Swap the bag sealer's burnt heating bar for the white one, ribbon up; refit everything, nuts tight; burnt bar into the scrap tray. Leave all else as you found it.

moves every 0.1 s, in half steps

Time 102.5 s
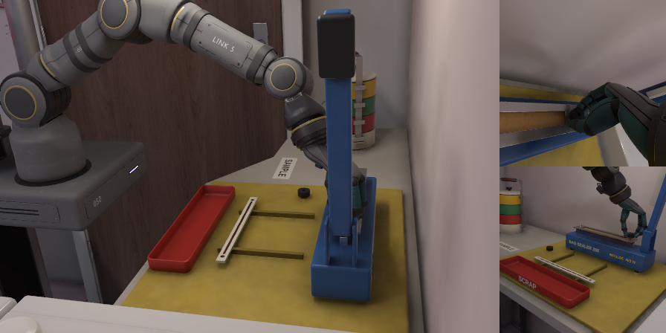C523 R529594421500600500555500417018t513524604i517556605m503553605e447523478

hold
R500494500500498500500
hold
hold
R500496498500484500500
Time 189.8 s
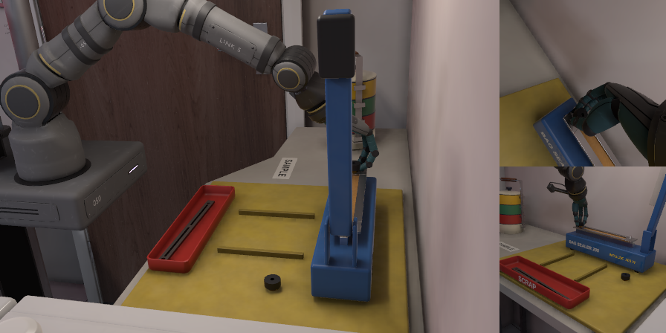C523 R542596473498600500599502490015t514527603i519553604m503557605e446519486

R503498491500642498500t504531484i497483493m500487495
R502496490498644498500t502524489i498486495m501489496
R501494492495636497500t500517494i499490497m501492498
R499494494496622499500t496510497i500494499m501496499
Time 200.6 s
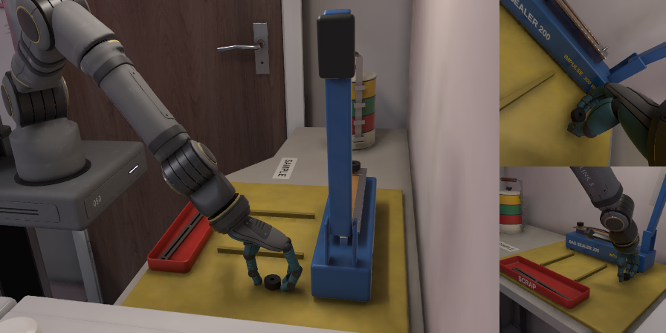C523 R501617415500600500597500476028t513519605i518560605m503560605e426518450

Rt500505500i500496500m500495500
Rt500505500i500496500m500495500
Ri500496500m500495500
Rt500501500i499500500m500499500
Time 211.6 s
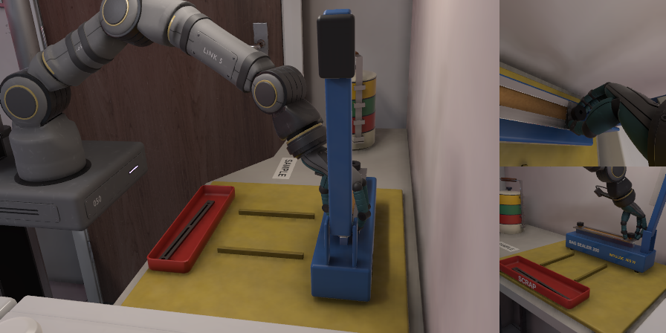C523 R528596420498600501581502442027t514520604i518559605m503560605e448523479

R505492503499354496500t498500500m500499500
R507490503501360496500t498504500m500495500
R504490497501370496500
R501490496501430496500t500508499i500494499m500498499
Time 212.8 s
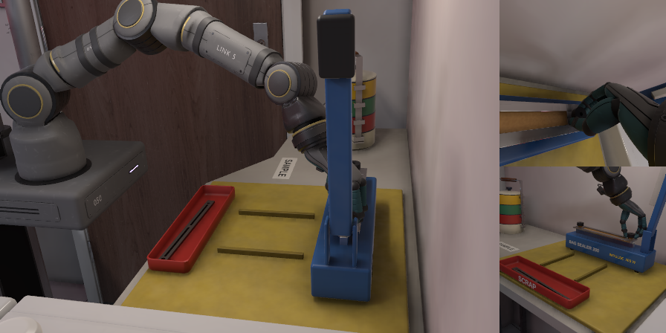C523 R529595421499600502547502412017t515525604i516556605m503554604e452527485

R502492498494622499500t498513496i503490498m501498500
R500494498496580501500t499507498i499495499m500499500
R500496498498512500500t502502499i498500500m499499499
R498496498500448500500t503501500i498502500m499500499
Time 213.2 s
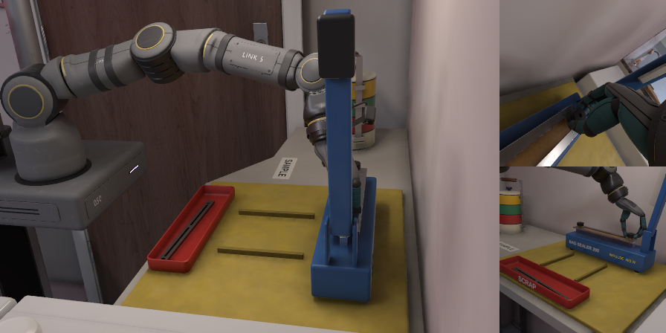C523 R530595420500600500512500401021t513521604i517555605m503554604e457541486

R496498499500400500500t503501499i499503500m500501499
R496502499502374500500t502501500i499504500m500503500
R496504501500362500500t500500499i498504500m500503500
R498502500500358500500t498495500i499505500m500505501
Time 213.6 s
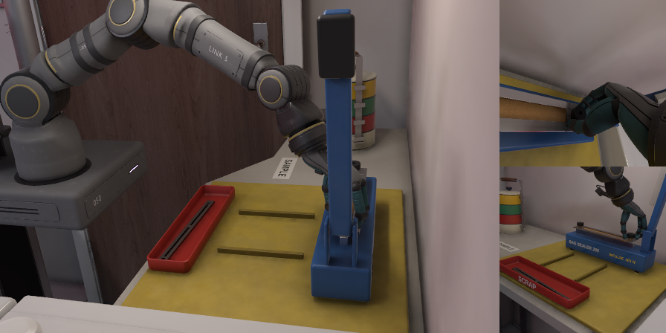C523 R529596420499600501574502433024t516521604i515560605m503557604e450525482

R503494504500358498500t497495500i501503500
R504492501499358496500t497503500i503497500m501498501e453524364
R504490499501364496500t498505500
R501490496503390495500
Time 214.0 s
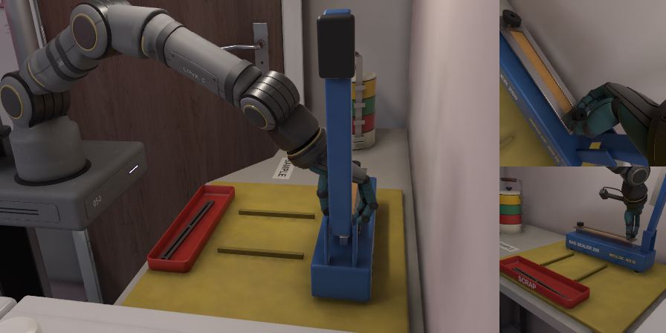C523 R529595421498600499600502507024t513521604i518558605m504556605e441525460

R499492496503462495500t500501500m500500501
R499496496502540498500t501517495i499491497m500496498
R498500500500600500500t504535484i499478492m500489495
R498502500500628500500t507545471i499471485m501484492
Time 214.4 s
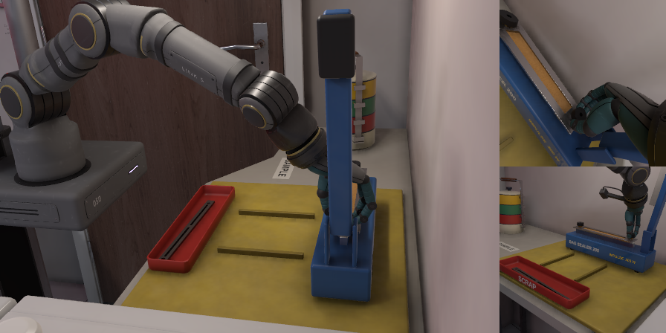C523 R529595421498600500599502486017t512525604i518555604m503554604e441525460

R498500498500638500500t507542475i499473487m501486494
R499498496500642498500t507539477m501485494
R499496496498644498500t506535481i498476490m500486495
R501494496496642499500t505530485i498480492m500489496
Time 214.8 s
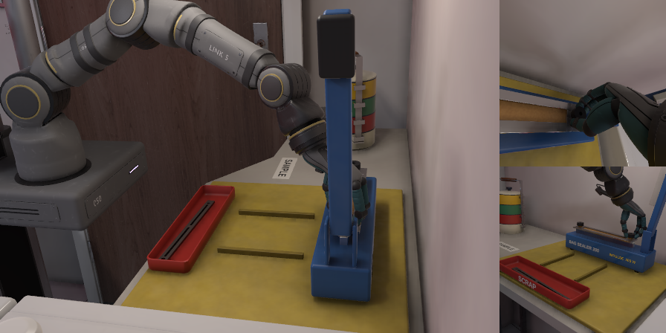C523 R529595421499600502557502418016t513525604i520555604m504554604e450525482

R502494498496630499500t503524490i498485495m500492497
R502494498494612501500t502517494i497490497m500495498
R500496498496554501500t500508498i501496499m500498499
R500498498498486500500t500501500i502500500m500501500
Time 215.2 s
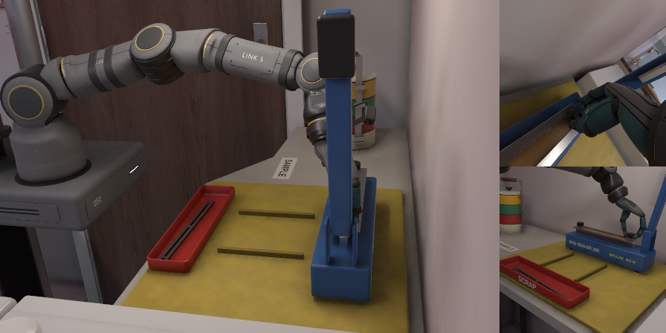C523 R529595420500600501507501400019t512523604i518555605m504554605e457541485

R498498498500424500500t501501500i502501500
R496500499500388500500t501500499i502502500m500502500
R496502501500368500500t500500499i501503500m500503500
R496504501500360500500t499497499i501505500m500505500
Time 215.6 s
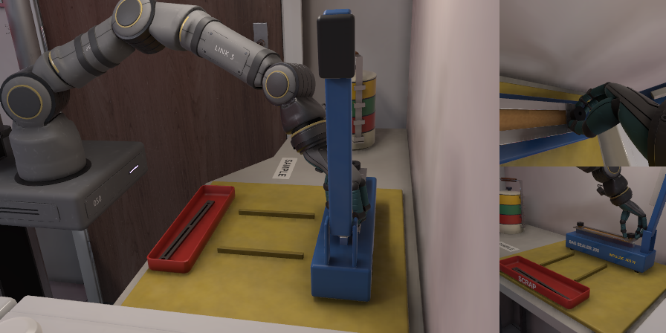C523 R529595420499600501557502418023t514521604i521557605m504556605e451527484

R500498502500358498500t499495500i499507500e435452364
R504492501500356498500t499496500i497507500m500503500
R506490501499360496500t499504501i497498501m500496501
R504490497501368496500t500504501i498496501m500496501
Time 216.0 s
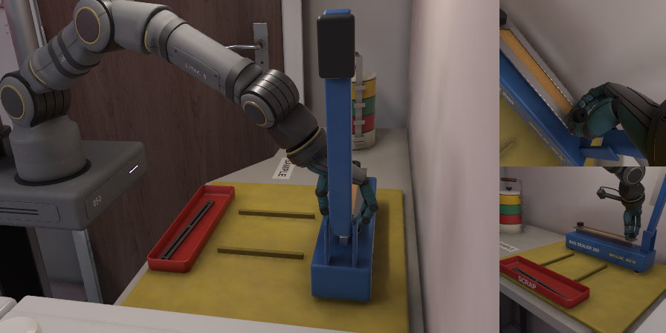C523 R529596421497600499599502486031t513518604i519563605m504559605e442523463

R499492494503418495500i499496500m500496500
R497496494503494495500t500499500i499495500m500498500
R498498498502568498500t501512497i499493498m500496498
R498500502500614500500t502527490i499483495m500491497
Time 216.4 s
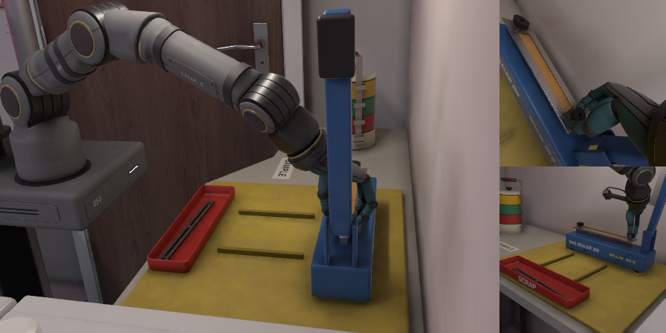C523 R529595421499600500600501497020t512522604i517556605m504555605e441527457

R498500500500634500500t505539480i499476489m500487494
R498500498500640500500t505536482i499477490
R499498496500642498500t506533484i497478491m501486494
R502494498498644498500t506528488i492485494m501487495
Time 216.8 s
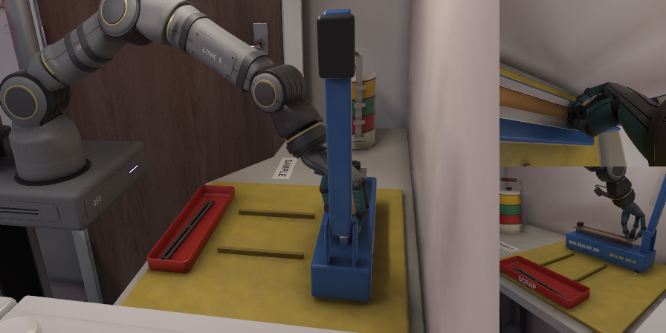C523 R529596421499600503567503426015t510527603i522554605m503554605e448523479

R504492497494638499500t508521492i491488495m501491497
R503492495494624501500t505515495i498489496m501494498
R502494498494602501500t501510497i498493498m502497499
R500496498496566501500t500508498i499496499m501498499
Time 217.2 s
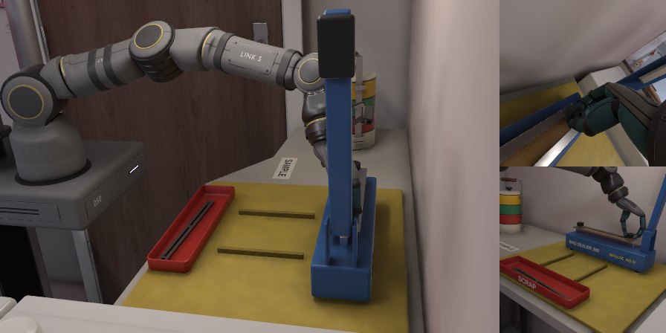C523 R529595420500600501510501401018t514523604i518555605m503553605e456540485

Rt500507499i499498500m501499500
Rt500505499i499499500m500499500
hold
Rt500504499i500499499
Rt500503499m500499499
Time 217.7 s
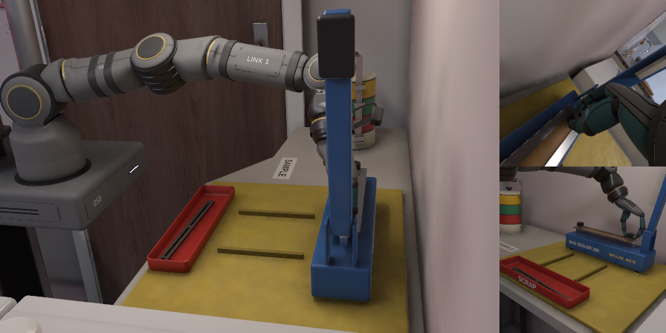C523 R529595421500600500496500400020t514522605i517556605m503554605e457545482

R500498498500476500500t500502500i500499500
R500498500500444500500t500501500i500500501m500501500
R498496500500412500500t500499500i500501500
R496500501502386500500t500499500i500503500m500502501
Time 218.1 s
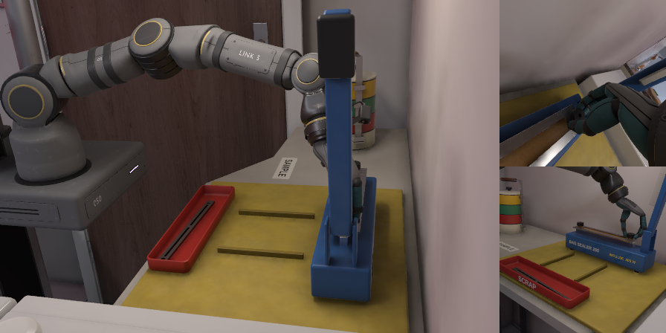C523 R530595420500600500522500402022t514521605i517556605m503555605e456537487

R496504501502370500500t500498500i500503500m500503500
R498504500500362500500t500496500i500505500m500505500
R500498502500358498500t499497500m500506500e435448368
R502492502500358498500m500504500
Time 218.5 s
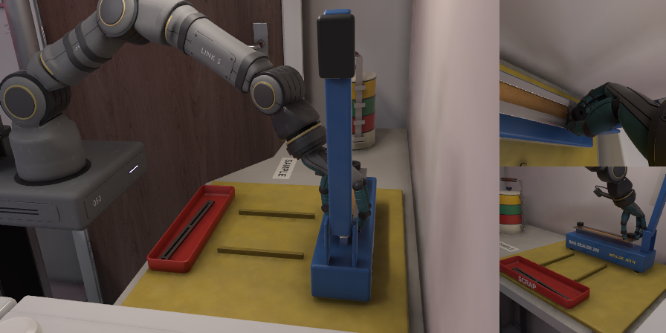C523 R528596420498600501584502445030t514518605i517561605m503560606e446522474

R507492503501360496500t499506500i500496501m501495500
R509490505501366496500i500496500
R502492498501410496500i500495500
R497496492501486496500t500505499m500499499
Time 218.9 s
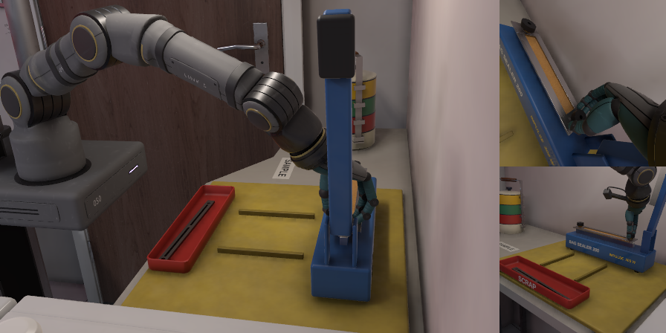C523 R530595421499600499599501517024t514520605i517558605m503556606e441530456

R497500496500562498500t500514496i500493498m500498498
R498502500500610502500t499503499i500498500m500499500
R498502500500632502500t499503499i501500500m500500501
R497502496500640500500t502510497i500495499m500497499
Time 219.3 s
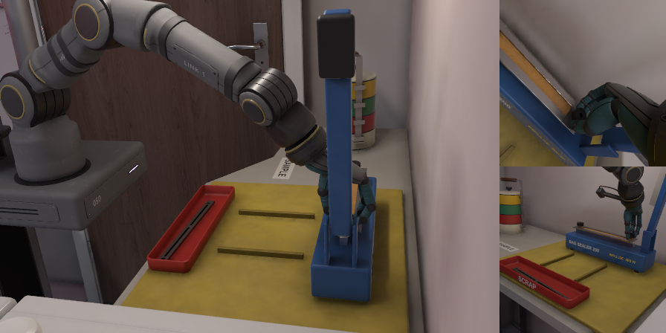C523 R529595421498600501596502471021t512523605i518556605m503556606e443522466

R499498494498644498500t503519494i499488496m500493497
R499494494496644499500t504522492i499484495m500490496
R501490496494638499500t502522492i499483494
R501490496494624499500t502523491
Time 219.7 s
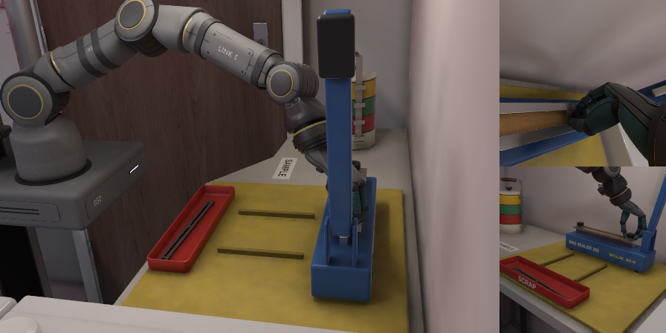C523 R529596421499600503543503410018t515524604i518555605m503554605e453531486

R502492498494600501500t500518494i499488496m501495498
R500492498496540501500t500507498i499497499m500499499
R498494498496474501500t501500500i500502500m500501500
R498492498498418500500t502500500i500503500m500502500
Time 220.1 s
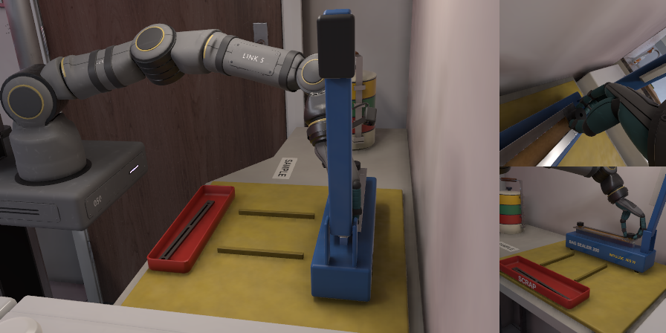C523 R530595420500600501511501401020t514522605i518555605m503554605e456540486

R496498499500384500500t501500499i500503500m500502500
R496502499502368500500t500499499i500503500m500503500
R498502500500360500500t499498499i500503500m500504500
R500496502500358498500m500503500e435454364
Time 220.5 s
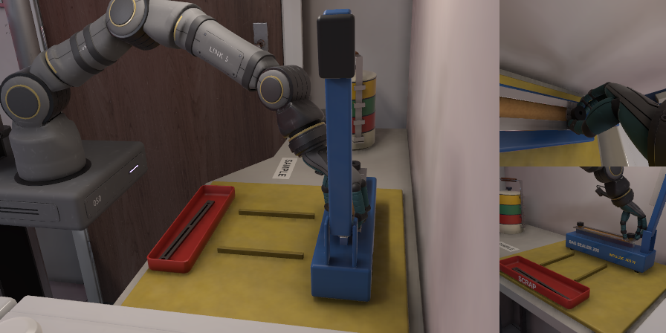C523 R529596420498600501573502432025t515521604i518559605m503558605e448523479

R505492503499356496500t497499501m501500501
R504490501501360496500t498503501i500497501m501496501
R504490497501370496500i499501501
R501492494501424496500t500508498i499496499m500497499
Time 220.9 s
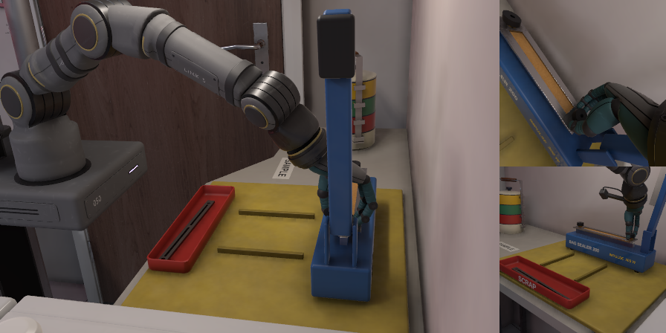C523 R529595421498600499600502507024t513521605i518559606m504556606e441527458

R499496496501502496500t502525491i499485495m500492496
R498498498502574498500t504537482i499476490m500488494
R498500500500618500500t504537481i499478491
R500500498500636500500i500478491m501489495
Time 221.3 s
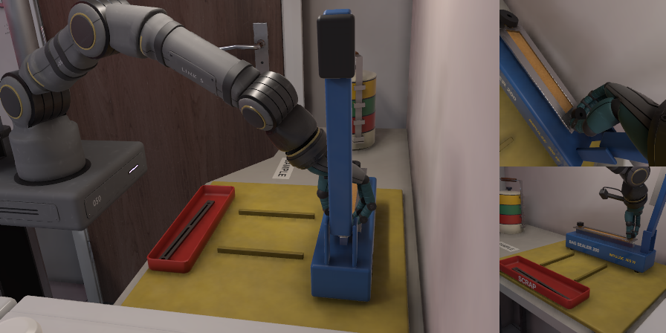C523 R529595421499600500599501486017t514525604i515555604m503554604e441523462

R499500496500642500500t504535482
R499498496500644498500t502532485i500479492m501489496
R502494498496644499500t503526489i492487495m500491497
R503492495494636499500t503518494i492494498m500493498
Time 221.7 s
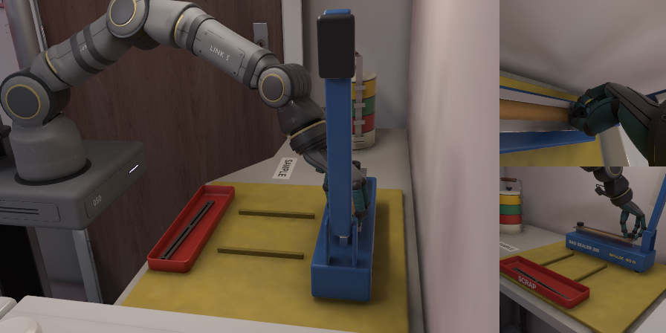C523 R529595421499600503557503418016t513527603i521554604m503556605e451527484

R501492492494622499500t502512496i496494498m501494498
R497494494496590499500t500507498i498496499m501497499
R497496496496526501500t499503499i500499500m500499500
R495496497498464500500t499501499i501501500m500501500
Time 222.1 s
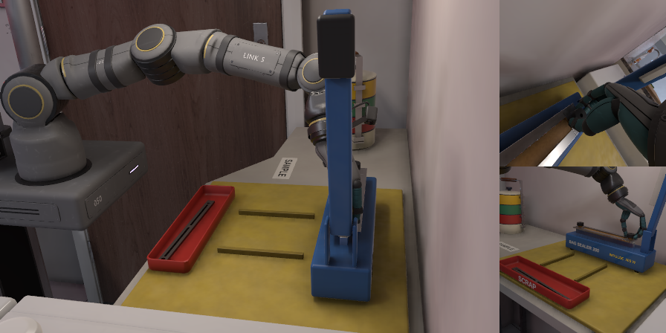C523 R530595421500600501507501400018t515524604i518554605m503555605e457541485

R493496497500412500500t499501499i501501500m499502500e474418526
R494500499500382500500t498500499i501502500m500503500
R494502499500366500500t498500500i501503500m500504500
R496502499500358500500t497495500i500506500m500505500
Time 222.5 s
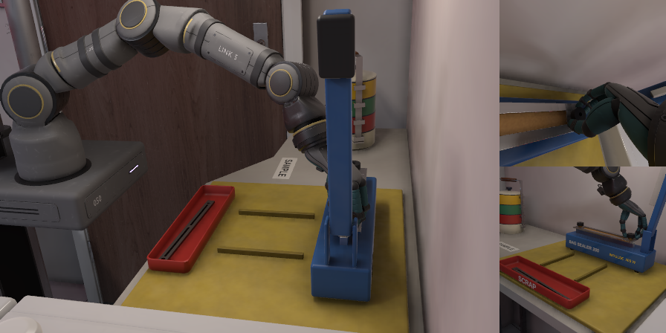C523 R529595421499600501553502415022t515522604i520556605m502558605e451527484

R500496500500356498500i499507500m501503500
R504492501499356496500t498500500i497503500m501498500
R507490503501362496500t499504501i498502501m501495501
R509490507503376495500i499501500m502495500
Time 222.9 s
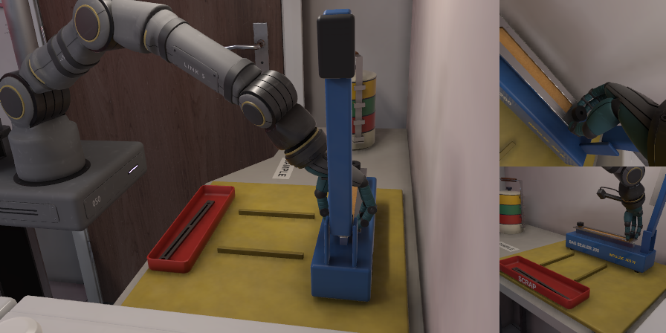C523 R529596421498600500600502492028t513520604i518562605m503559605e441524461

R502492498501440496500t500502500i500499500m501499500
R497498494501518496500t502520493i499487497m500494497
R498500498500586500500t504538481i499474492m500488495
R498500500500622500500t507550464i499466483m500482491
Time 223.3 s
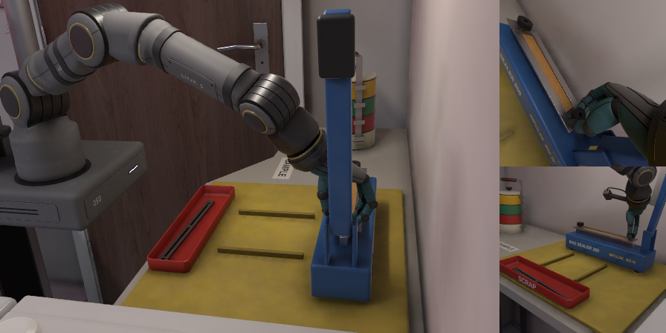C523 R529595421499600500600501501018t513524604i517556604m503555604e441526458

R500500500500638500500t507545468i499472485m501484492
R499500496500642498500t507544471i499471486m502483493
R501496494498644498500t506540475i498474488m503485493
R501494496496644499500t505535481i498478491m501487495
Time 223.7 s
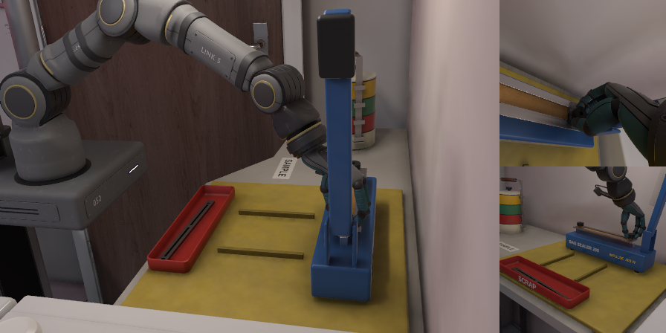C523 R529595421499600502577502436016t513526603i519555604m503555604e449524480

R503494495494634499500t504530486i498482494m500490497
R504494497494618501500t504524491i497488496m500492498
R502496498496592501500t503517494i497493498m500495498
R498498498496556501500t504511497i498498499m500497499
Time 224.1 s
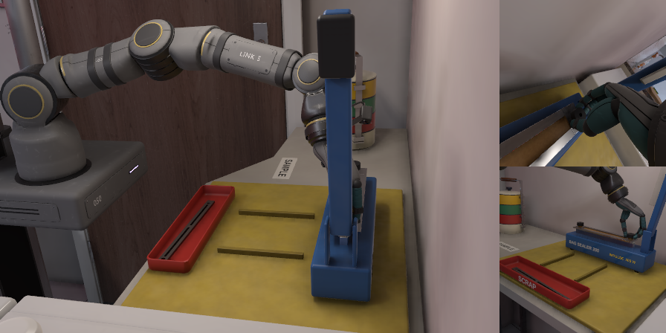C523 R530595421500600501507501400018t512524604i518555604m503554605e457541484

Rt504508498i499500500m500498499
Rt503506499i499500500m501499500
Rt502508498i499498500m501498499
R500498498500502500500t502514496i499494498m501496498
